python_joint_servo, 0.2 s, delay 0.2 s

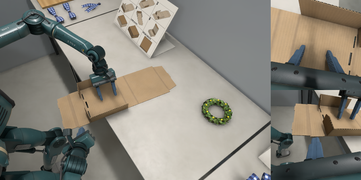R joints 40 79 -72 136 -93 20 -56, 326 -128 876, 29 79 -54, 93 -10 37, 0. L joints 90 20 -105 79 -69 57 -45, 504 -14 868, -5 -43 -90, -99 11 0, 60. Torso joints 356. Base. Camera 338 -531 1616, 31 51 -80, 86 -52 1
right.servo_j([0.692, 1.383, -1.257, 2.372, -1.625, 0.348, -0.982])
right.gripper.move(0.000)
left.servo_j([1.576, 0.343, -1.825, 1.384, -1.200, 0.987, -0.782])
left.gripper.move(0.060)
torso.move(0.356)
base.move(0.000, 0.000, 0.000)

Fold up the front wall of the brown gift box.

right.servo_j([0.318, 1.273, -1.034, 2.221, -0.992, 0.248, -1.928])
left.servo_j([1.567, 0.338, -1.832, 1.376, -1.205, 0.984, -0.784])
